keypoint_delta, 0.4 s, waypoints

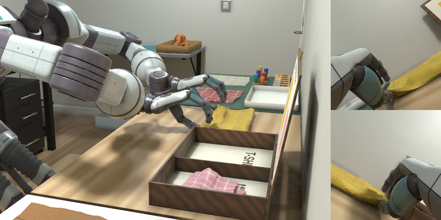R 122 394 1265, 72 65 -22, 62 -76 -19, 26, tips 21 35 153, 30 81 154, 6 82 155. L 203 394 1525, 73 64 -22, -61 77 19, 27, tips 22 -34 153, 30 -81 155, 6 -82 155. Base. Camera 438, 0 27 96, 100 0 0

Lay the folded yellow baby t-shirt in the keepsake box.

R488466497477519517496515518t500496500i500504500m500504500 L494465512471521496486516485t500504500i500496500m500496500 B500500500
